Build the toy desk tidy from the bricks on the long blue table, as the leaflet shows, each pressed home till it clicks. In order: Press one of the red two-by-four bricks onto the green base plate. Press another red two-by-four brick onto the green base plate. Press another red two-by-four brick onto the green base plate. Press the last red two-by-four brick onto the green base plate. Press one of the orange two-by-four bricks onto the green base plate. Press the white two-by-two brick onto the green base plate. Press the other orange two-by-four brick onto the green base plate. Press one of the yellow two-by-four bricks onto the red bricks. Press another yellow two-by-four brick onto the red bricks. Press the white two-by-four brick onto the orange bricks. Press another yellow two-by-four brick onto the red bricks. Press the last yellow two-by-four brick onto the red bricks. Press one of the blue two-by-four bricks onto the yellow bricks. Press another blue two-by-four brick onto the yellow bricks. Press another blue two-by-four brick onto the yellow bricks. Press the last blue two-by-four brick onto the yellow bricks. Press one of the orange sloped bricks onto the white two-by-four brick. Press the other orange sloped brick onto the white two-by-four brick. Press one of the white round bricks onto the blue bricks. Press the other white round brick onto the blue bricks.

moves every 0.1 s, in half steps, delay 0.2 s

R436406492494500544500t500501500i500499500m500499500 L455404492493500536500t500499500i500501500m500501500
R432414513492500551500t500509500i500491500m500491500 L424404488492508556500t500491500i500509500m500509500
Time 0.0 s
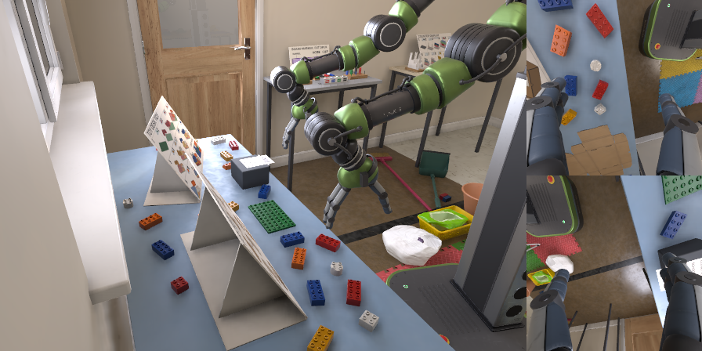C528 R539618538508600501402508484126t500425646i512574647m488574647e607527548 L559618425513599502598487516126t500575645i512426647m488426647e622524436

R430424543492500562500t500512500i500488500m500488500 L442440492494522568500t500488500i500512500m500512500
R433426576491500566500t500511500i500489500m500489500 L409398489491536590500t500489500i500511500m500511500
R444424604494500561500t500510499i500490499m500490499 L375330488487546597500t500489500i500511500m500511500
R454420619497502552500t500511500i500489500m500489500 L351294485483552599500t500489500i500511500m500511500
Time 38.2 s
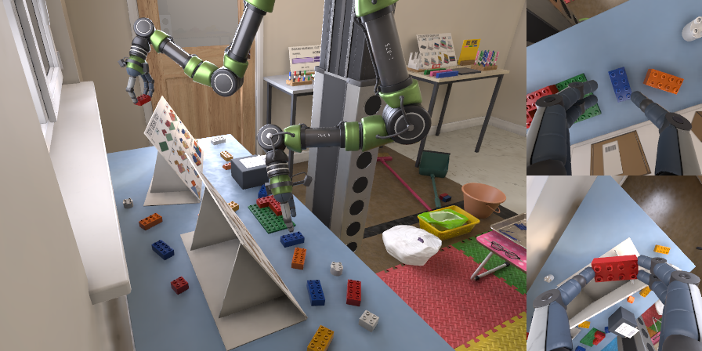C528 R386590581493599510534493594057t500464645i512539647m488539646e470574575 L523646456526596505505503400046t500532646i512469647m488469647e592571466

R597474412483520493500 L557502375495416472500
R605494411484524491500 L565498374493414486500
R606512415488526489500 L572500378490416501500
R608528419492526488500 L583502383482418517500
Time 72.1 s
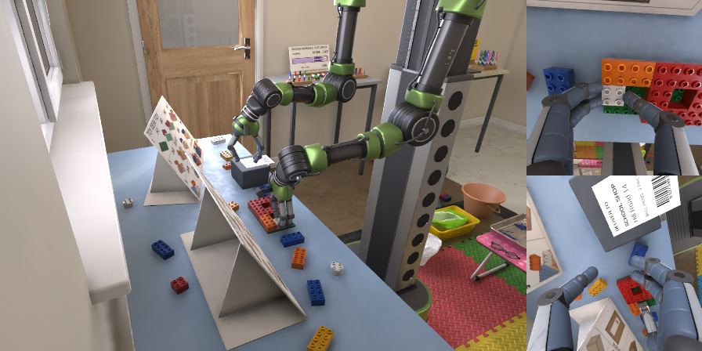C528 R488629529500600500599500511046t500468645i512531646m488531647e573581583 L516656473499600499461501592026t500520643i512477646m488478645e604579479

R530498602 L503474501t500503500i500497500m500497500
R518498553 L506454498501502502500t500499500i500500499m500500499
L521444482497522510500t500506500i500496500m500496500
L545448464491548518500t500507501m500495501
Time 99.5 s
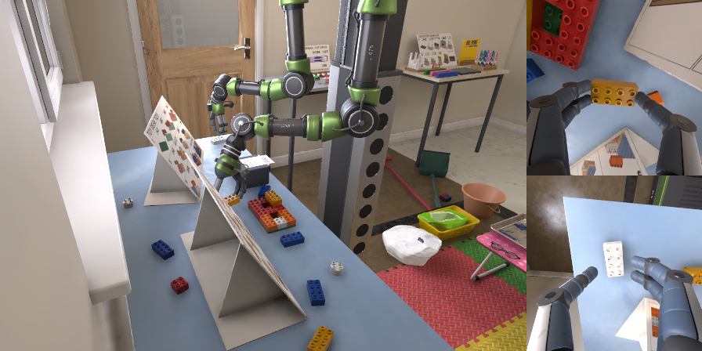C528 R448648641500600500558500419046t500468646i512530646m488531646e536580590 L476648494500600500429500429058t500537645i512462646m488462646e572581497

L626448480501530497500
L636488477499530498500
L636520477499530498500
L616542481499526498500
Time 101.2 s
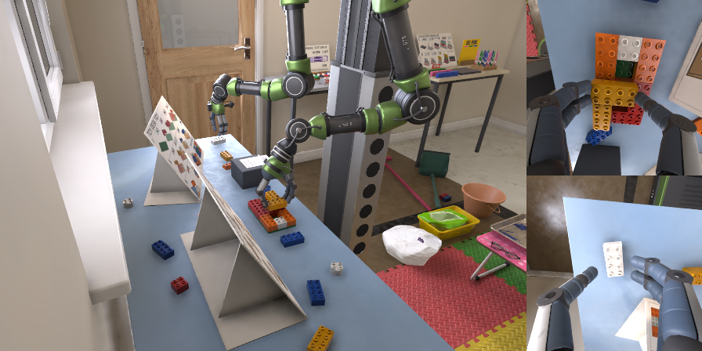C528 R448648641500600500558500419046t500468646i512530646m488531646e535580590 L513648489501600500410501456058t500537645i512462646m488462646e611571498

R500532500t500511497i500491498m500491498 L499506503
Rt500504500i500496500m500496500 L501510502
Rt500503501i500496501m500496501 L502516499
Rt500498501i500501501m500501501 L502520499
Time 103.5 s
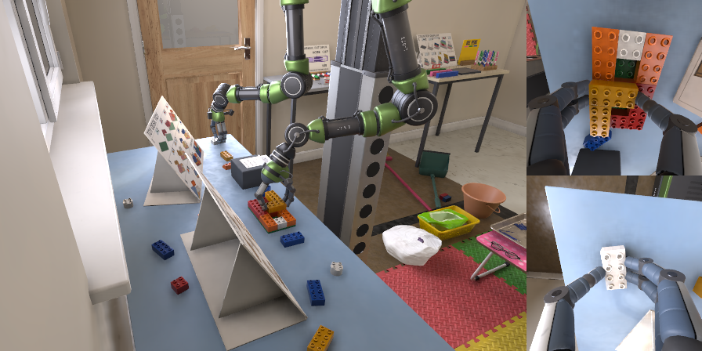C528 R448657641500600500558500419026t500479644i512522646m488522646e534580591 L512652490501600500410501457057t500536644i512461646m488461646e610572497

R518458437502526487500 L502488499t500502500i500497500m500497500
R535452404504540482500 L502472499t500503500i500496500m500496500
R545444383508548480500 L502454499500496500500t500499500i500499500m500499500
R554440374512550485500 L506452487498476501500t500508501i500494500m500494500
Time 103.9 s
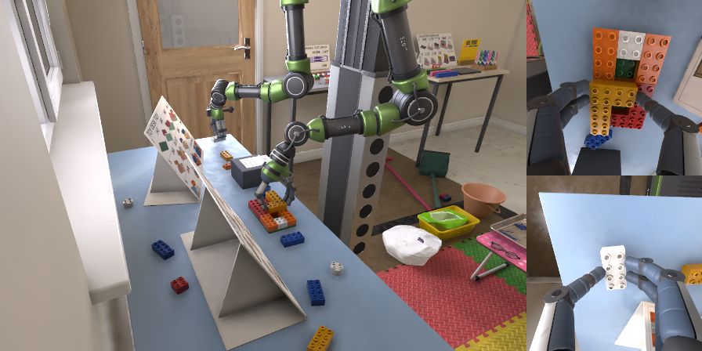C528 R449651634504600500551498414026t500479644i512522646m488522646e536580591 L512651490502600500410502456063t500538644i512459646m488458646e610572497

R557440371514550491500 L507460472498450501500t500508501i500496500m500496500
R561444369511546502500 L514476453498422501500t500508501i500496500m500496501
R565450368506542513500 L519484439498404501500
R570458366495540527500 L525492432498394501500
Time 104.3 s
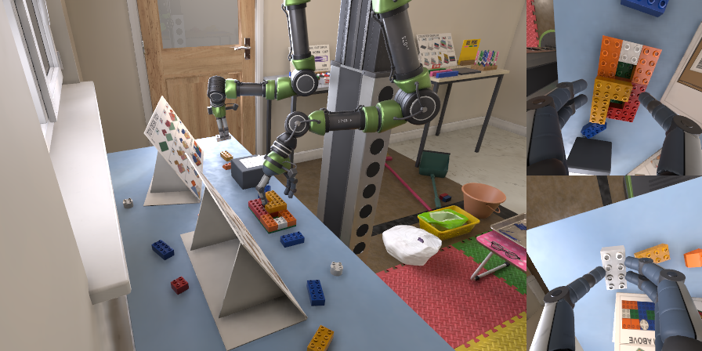C528 R458641614511599505525502403026t500479644i512522646m488522646e541579597 L513644487502600500418502442074t500545645i512454646m488454646e611571497

R573464367481538538500 L531496430496390499500
R577470368466542541500 L536500431496390499500
R579472372453544541500 L538500432496390499500
R579472374441552531500 L541500435497390499500
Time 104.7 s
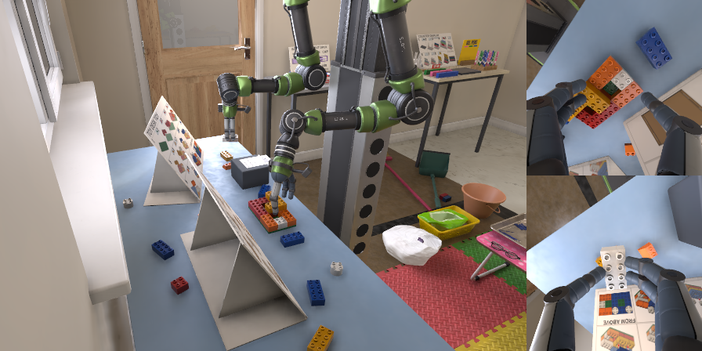C528 R469634591495600501502501400026t500479644i512522646m488522646e548576608 L518642476501600501466501406077t500547645i512453646m488453647e608572501

R579472374435558520500 L541500435497388499500
R581472373435566501500 L544500436497388499500
R583476372442572486500 L544500436497390499500
R582480368452576470500 L544502438497390499500
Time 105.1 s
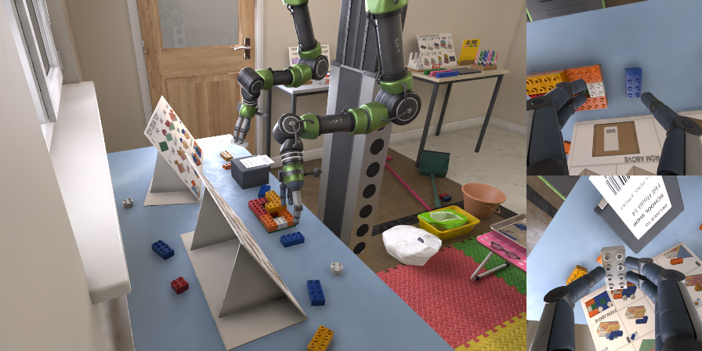C528 R482629569473593476475469408026t500479644i512522646m488522646e552571627 L524642465500600500530500404077t500547645i512453646m488453647e601575507

R579486365462580458500 L546502438497390499500
R573494361477580451500 L547502440496390506500
R567500357489580449500 L549500439491390516500
R560508353502576451500 L550500441485390524500
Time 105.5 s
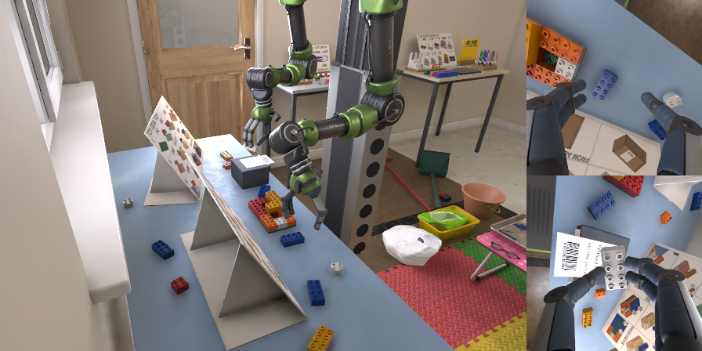C528 R495626547472589464434455440026t500479644i512522646m488522646e542571632 L532642454500600499581500441077t500547645i512453646m488453647e591577510

R553512359512570456500 L546500444481396525500
R537510399512548468500 L533500461485426518500
R521504444 L519500481
L507500496497488503500
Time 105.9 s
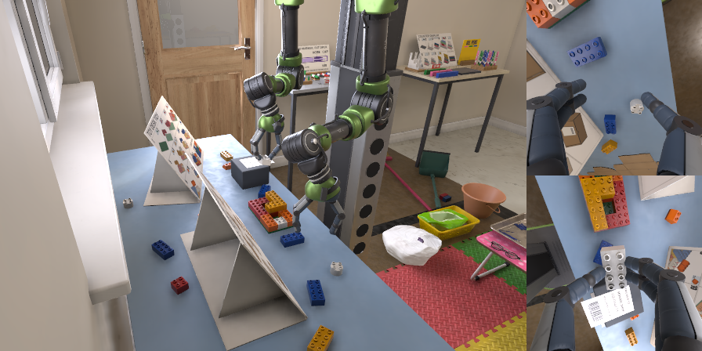C528 R504627524482595476406476475026t500479644i512522646m488522646e529579616 L540642444490599488599510500077t500547645i512453646m488453647e585578514

L503498501
hold
hold
hold
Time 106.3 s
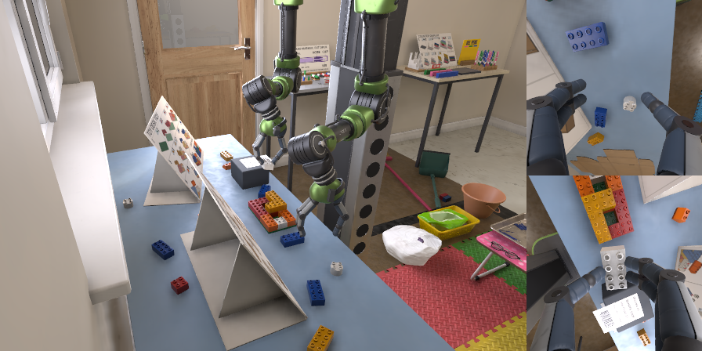C528 R506628519486597479404482481026t500479644i512522646m488522646e526580609 L541642442489598485599513510077t500547645i512453646m488453647e584578516

hold
R503502501
hold
hold
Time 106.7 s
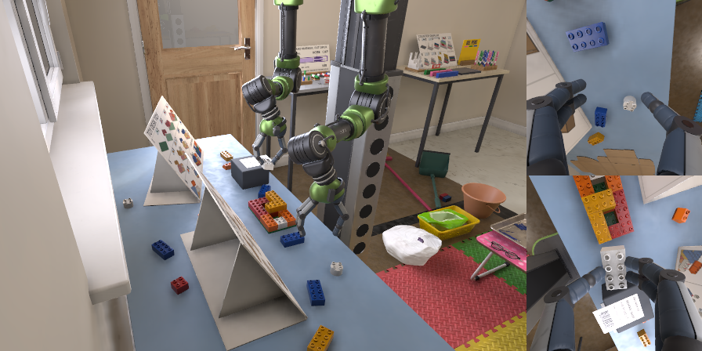C528 R506628519486597479404482481026t500479644i512522646m488522646e526580609 L541642442489598485599513510077t500547645i512453646m488453647e584578516

hold
R514512453510514492500 L515500482493464511500
R528524404521524487500 L529500462486430522500
R543536365528520484500 L540500444481402532500
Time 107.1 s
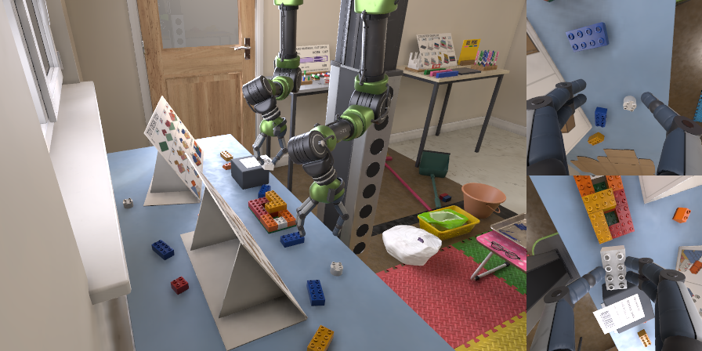C528 R506628519486597479404482481026t500479644i512522646m488522646e526580609 L541642442489598485599513510077t500547645i512453646m488453647e584578516

R549544359529504486500 L542502437480396534500
R554550361523480488500 L539500436488394532500
R555552369515460489500 L537500435495394529500
R552548391509452489500 L532498434498396530500
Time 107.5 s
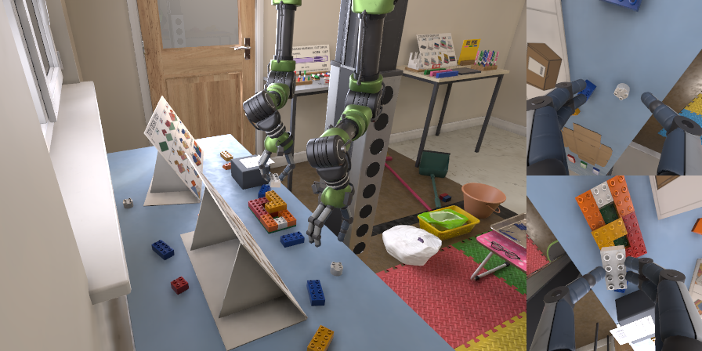C528 R513635499493600495401492487026t500479644i512522646m488522646e519580587 L547642433485593467576532556077t500547645i512453646m488453647e580578518

R544542417503452490500 L528500433498398532500
R526538453500468494500 L523498431503398533500
R511536482t500518494i500483494m500483494 L518496428511398532500
R503532501 L513496426517398532500
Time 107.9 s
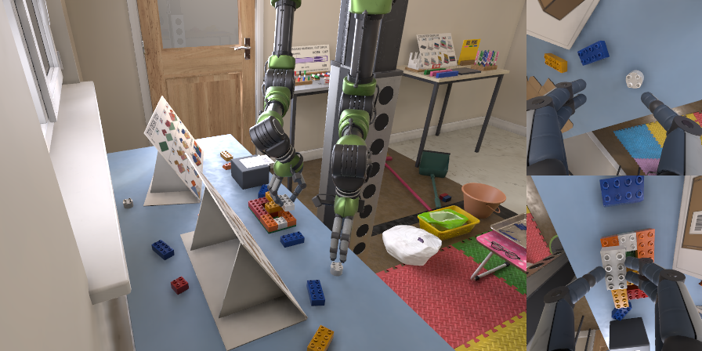C528 R521643480499600500408499462026t500479644i512522646m488522646e517573560 L552643421491591459524542587077t500547645i512453646m488453647e573579514

R500528506498498501500 L506496426521398531500
L499496424527396529500
R499508504 L493496424531396528500
L487496424534394524500
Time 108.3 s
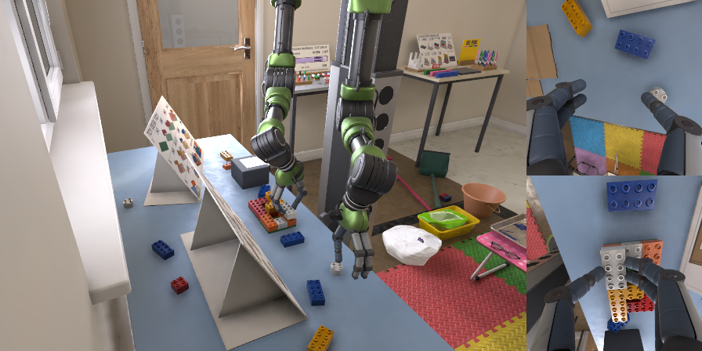C528 R522649480500600500409500458026t500479644i512522646m488522646e516571555 L554642408498593464463532587077t500547645i512453646m488453647e569581501

L481498426535394522500
L474498429536392517500
R501498502 L469500433534392514500
L463504435527390510500
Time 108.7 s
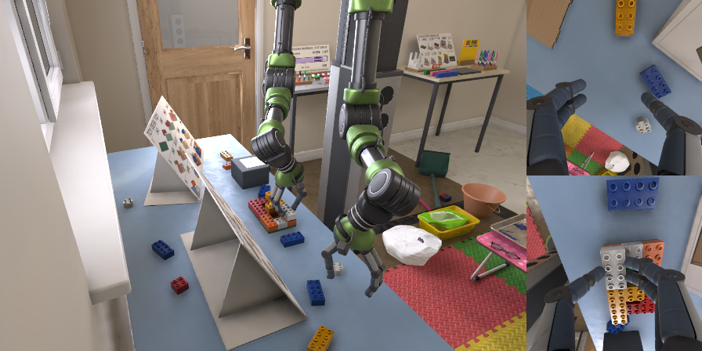C528 R522649480499600500409499458026t500479644i512522646m488522646e516571555 L552643395501599484415509552078t500547645i512453646m488453647e569580484

L460508438517390507500
L458510440508390504500
L456512445503390501500
L454514446498390501500
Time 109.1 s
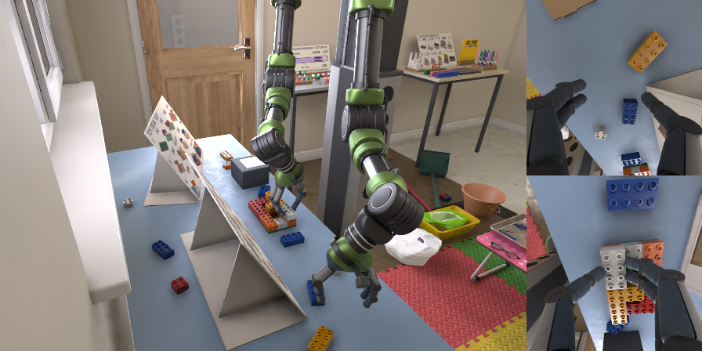C528 R522649480499600500409499458026t500479644i512522646m488522646e516571555 L546644384501600500400501491078t500547645i512453646m488453647e568577472

L452516451497394499500
L456514458496406499500
L463512466496426499500
L478506480496454499500
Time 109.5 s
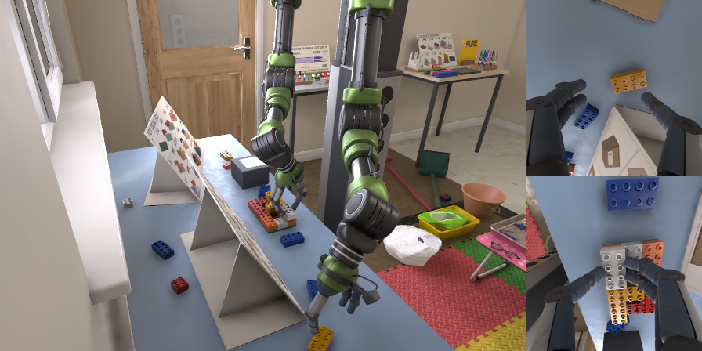C528 R522649480499600500409499458026t500479644i512522646m488522646e516571555 L538647375500600502425501433078t500547645i512453646m488453647e565577470

hold
L498498501
hold
hold
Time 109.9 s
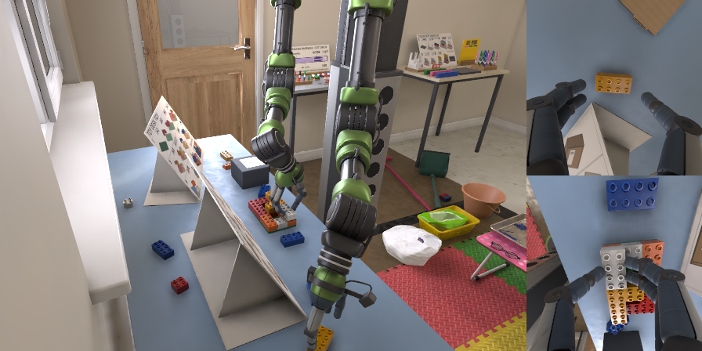C528 R522649480499600500409499458026t500479644i512522646m488522646e516571555 L534648371500600501446500416078t500547645i512453646m488453647e563576469

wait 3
R501498504 L503498503
hold
hold
L501496504
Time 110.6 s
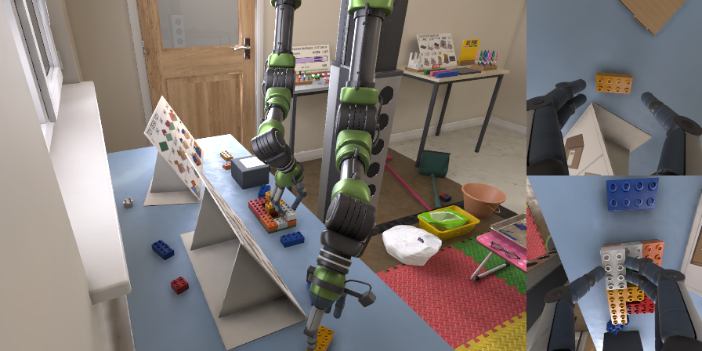C528 R522649480499600500409499458026t500479644i512522646m488522646e516571556 L534648371500600500446500416078t500547645i512453646m488453647e563576469

hold
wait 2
R500498506501500497500 L501520502500498500500t500499500i500501500m500502500
R501498508502500495500 L501540502t500497500i500503500m500504500
R501502508 L499552503t500494500i500504500
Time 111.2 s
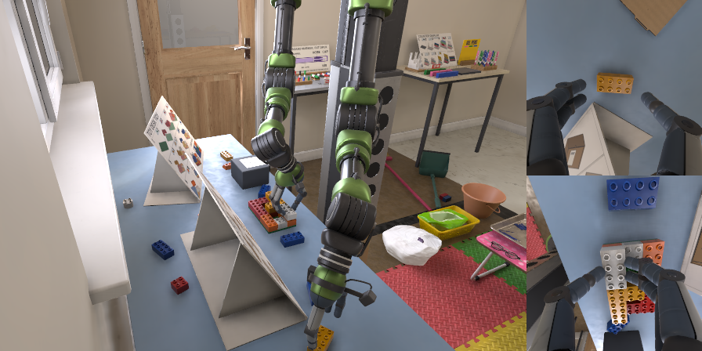C528 R522649480499600500409499458026t500479644i512522646m488522646e516571556 L534648371500600500446500416077t500547645i512453646m488453647e563576469

R501508504 L499548503t500496500
R501514502 L501530502t500494500i500505500m500505500
R501520502 L501514502t500495500i500505500m500505500
R501526502 Lt500495500i500505500m500505500
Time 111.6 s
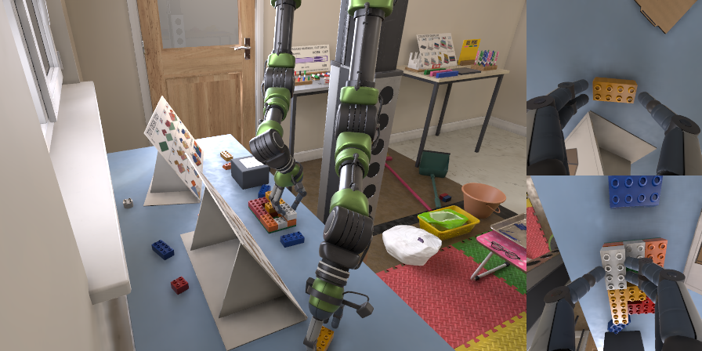C528 R522650481502600501409502458026t500479644i512522646m488522646e516571555 L534656371500600501446501416069t500543645i512457646m488456647e562576467

R501532504 Lt500495500i500505500m500505500
Rt500520492i500485495m500485496 Lt500500501i500501500m500505500
Lt500495500i500504500m500504500
R501524504 Lt500485498i500510499m500510499
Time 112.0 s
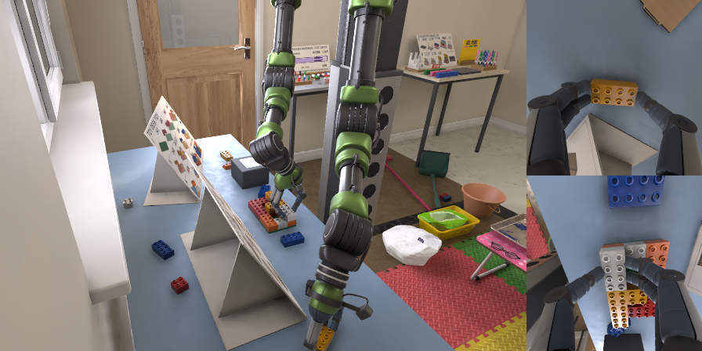C528 R522652480502600501409502458025t500478644i512521645m488521645e516570554 L534657372500600500446500416061t500539645i512461646m488461647e562575466

Lt500476494i500517497m500516497
Lt500476494i500518497m500518497
Lt500476493i500520496m500520496
Lt500477494
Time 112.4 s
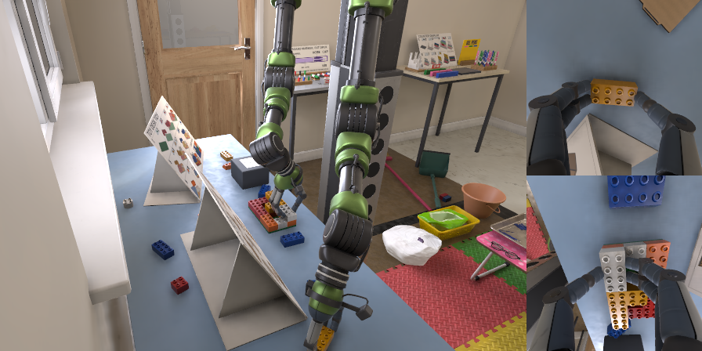C528 R522652480502600501409502458025t500478644i512521645m488521645e516570554 L534657371500600500446500416058t500536645i512461646m488461647e562575466

hold
L499500498
hold
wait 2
R501504504t500515495i500489497m500489497 L501486502
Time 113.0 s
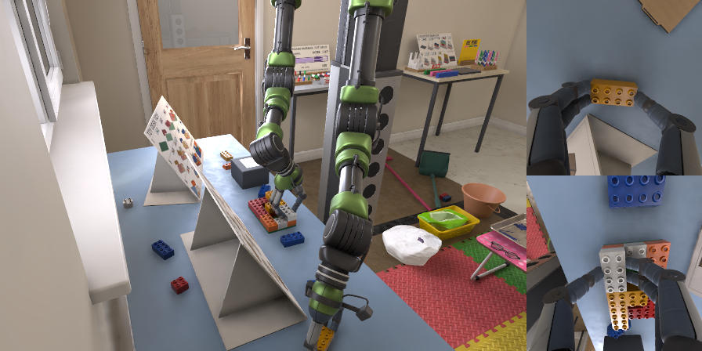C528 R522652480502600500409502458025t500478644i512521645m488521645e516570554 L534657371500600500446500416058t500536645i512461646m488461647e562575466

R501492504t500505498i500496499m500496499 L501470504500502500500
R501488504t500499500i500501500m500501500 L503444514500516500500
R501486504t500498500i500502500m500502500 L505422532498534501500
R501468504t500497500i500503500m500503500 L508410567498552501500
R500450506500504500500t500500499i500500499m500500499 L509410600500562500500
